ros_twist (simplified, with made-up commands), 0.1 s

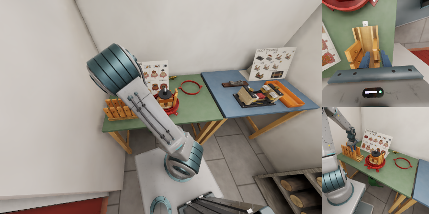R 507 172 151, 0 0 -100, -98 20 0, 32. Base. Camera -6 127 763, 57 -19 -80, -32 -95 0

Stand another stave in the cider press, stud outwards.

twist: {linear: {x: 0.000, y: -0.003, z: -0.036}, angular: {x: 0.00, y: 0.00, z: 0.00}}
gripper: {position: 0.032}
cmd_vel: {linear: {x: 0.000, y: 0.000}, angular: {z: 0.00}}
